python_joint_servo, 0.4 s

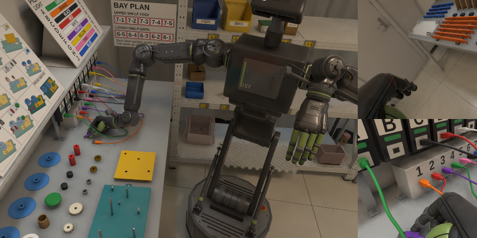R joints 59 75 -106 88 -164 74 12, 394 -655 12, 60 -43 -67, -51 -85 8, 0, tips 18 36 124, 17 58 126, 6 44 67, -10 40 59, -21 40 53. L joints 103 48 -70 115 76 -98 63, 461 177 372, 0 0 -100, -100 0 0, 96, tips 15 12 123, 21 -106 124, 4 -106 125, -13 -107 122, -28 -104 102. Torso joints 456. Base. Camera 1153 124 889, -73 -32 -60, -44 90 6
right.servo_j([1.030, 1.314, -1.851, 1.541, -2.858, 1.286, 0.201])
right.gripper.move(0.000)
right.move_thumb(0.018, 0.036, 0.124)
right.move_index(0.017, 0.058, 0.126)
right.move_middle(0.006, 0.044, 0.067)
right.move_ring(-0.010, 0.040, 0.059)
right.move_little(-0.021, 0.040, 0.053)
left.servo_j([1.797, 0.846, -1.225, 2.015, 1.333, -1.708, 1.105])
left.gripper.move(0.096)
left.move_thumb(0.015, 0.012, 0.123)
left.move_index(0.021, -0.106, 0.124)
left.move_middle(0.004, -0.106, 0.125)
left.move_ring(-0.013, -0.107, 0.122)
left.move_little(-0.028, -0.104, 0.102)
torso.move(0.456)
base.move(0.000, 0.000, 0.000)

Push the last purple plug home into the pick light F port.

right.servo_j([1.133, 1.337, -1.993, 1.603, -2.853, 1.306, 0.249])
right.move_thumb(0.018, 0.056, 0.116)
right.move_index(0.020, 0.038, 0.117)
right.move_middle(0.007, 0.044, 0.063)
right.move_ring(-0.010, 0.042, 0.056)
right.move_little(-0.021, 0.041, 0.051)
